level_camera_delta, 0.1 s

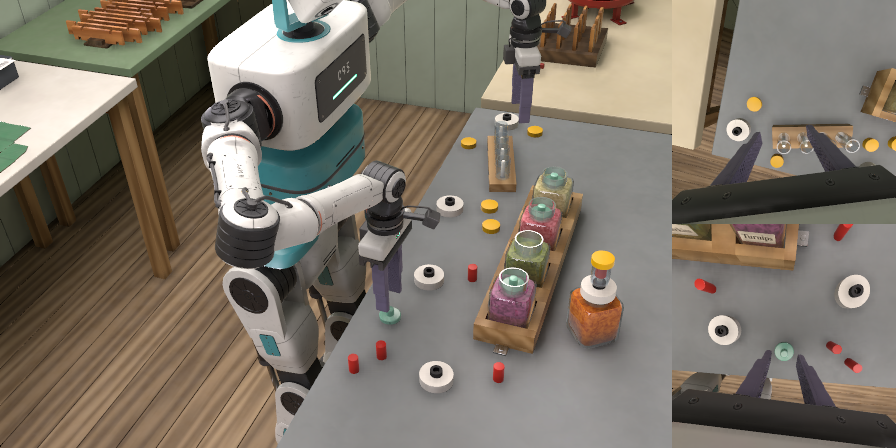R 19 1039 1134, 0 100 0, -46 0 -89, 46. L 361 979 1694, 0 100 -1, 1 -1 -100, 82. Base. Camera 1096, -5 61 79, 100 8 0

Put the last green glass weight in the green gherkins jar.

R500500500 L496511554501489499500 B500500500
